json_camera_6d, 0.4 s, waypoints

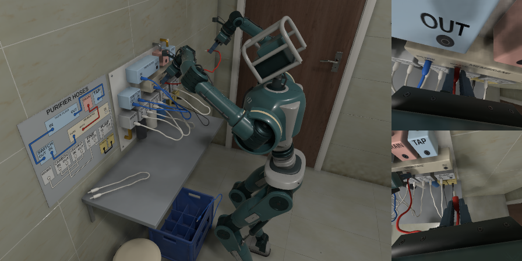R 84 -431 1567, -57 58 58, 27 -54 80, 13. L -161 -254 1492, -59 50 63, 38 -52 77, 14. Base. Camera 1763, 1 -83 -56
{"right": {"position": [0.084, -0.431, 1.567], "rotation": [-0.780, -0.607, -0.152, 0.265, -0.541, 0.798], "gripper": 0.013}, "left": {"position": [-0.161, -0.254, 1.492], "rotation": [-0.712, -0.694, -0.111, 0.383, -0.515, 0.767], "gripper": 0.014}, "base": [0.000, 0.000, 0.000]}

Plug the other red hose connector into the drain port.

{"right": {"position": [0.084, -0.431, 1.567], "rotation": [-0.782, -0.604, -0.151, 0.264, -0.540, 0.799], "gripper": 0.000}, "left": {"position": [-0.167, -0.256, 1.494], "rotation": [-0.713, -0.694, -0.106, 0.388, -0.516, 0.764], "gripper": 0.000}, "base": [0.000, 0.000, 0.000]}
